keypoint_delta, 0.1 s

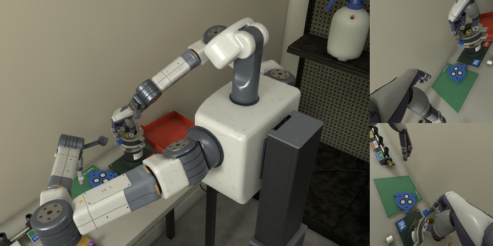R -239 1051 1305, 0 100 0, -99 0 17, 17, tips 20 24 124, 16 67 125, 6 44 74, -10 40 66, -21 39 60. L -374 1038 1095, 0 100 0, 43 0 -90, 96, tips 15 12 123, 21 -106 124, 4 -106 125, -13 -107 122, -28 -104 102. Base. Camera 1227, -1 61 80, 100 1 0

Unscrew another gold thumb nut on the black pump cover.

R510500511494500501502499500t494502500i500500500m500500500r500500500l500500500 L502499501499500501499500501 B500500500
